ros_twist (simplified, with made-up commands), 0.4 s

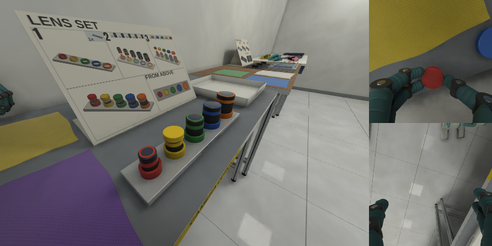R 412 -295 255, 1 0 -100, 0 100 0, 126, tips 0 -75 146, 12 74 147, -12 74 147. L 314 690 42, 0 -1 -100, -69 72 -1, 27, tips 0 27 145, 12 -18 147, -12 -17 147. Base. Head 20 32. Camera 189 30 208, 80 29 -53, 34 -94 0

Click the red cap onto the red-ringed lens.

right_twist: {linear: {x: 0.000, y: 0.000, z: 0.000}, angular: {x: 0.00, y: 0.00, z: 0.00}}
right_gripper: {position: 0.126}
right_thumb: {thumb_x: 0.000, thumb_y: 0.000, thumb_z: 0.000}
right_index: {index_x: 0.000, index_y: 0.000, index_z: 0.000}
right_middle: {middle_x: 0.000, middle_y: 0.000, middle_z: 0.000}
left_twist: {linear: {x: -0.014, y: -0.034, z: 0.130}, angular: {x: 0.00, y: -0.01, z: -0.08}}
left_gripper: {position: 0.013}
left_thumb: {thumb_x: 0.000, thumb_y: 0.000, thumb_z: 0.000}
left_index: {index_x: 0.000, index_y: 0.000, index_z: 0.000}
left_middle: {middle_x: 0.000, middle_y: 0.000, middle_z: 0.000}
cmd_vel: {linear: {x: 0.000, y: 0.000}, angular: {z: 0.000}}
head: {pan: 0.00, tilt: 0.00}
